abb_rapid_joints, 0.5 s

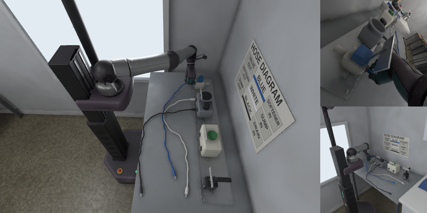R joints -26 98 63 38 90 -101 -28, 531 329 58, -2 -1 -100, 5 -100 1, 9, tips 14 31 125, 21 57 127, 1 54 126, -12 49 122, -28 49 109. Torso joints 855. Base. Camera 365 -591 975, -6 60 -80, 100 5 -4
MoveAbsJ [-26.4,98.3,63.3,38.0,89.6,-100.6,-28.3], vmax, fine, tool0;
g_MoveTo 8.7;
Set_thumb [13.7,31.5,124.7];
Set_index [21.0,56.7,127.3];
Set_middle [0.8,53.7,126.2];
Set_ring [-12.1,49.2,122.4];
Set_little [-27.5,48.8,109.0];
Set_torso [854.9];
Set_base [0.0,0.0,0.0];

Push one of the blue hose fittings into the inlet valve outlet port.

MoveAbsJ [-25.0,97.4,63.4,43.2,89.4,-100.3,-23.9], vmax, fine, tool0;
g_MoveTo 0.0;
Set_thumb [20.0,72.1,105.7];
Set_index [18.5,29.1,115.1];
Set_middle [4.3,41.4,119.9];
Set_ring [-11.1,43.9,119.8];
Set_little [-27.4,48.7,109.0];
Set_base [1.2,0.2,-0.1];
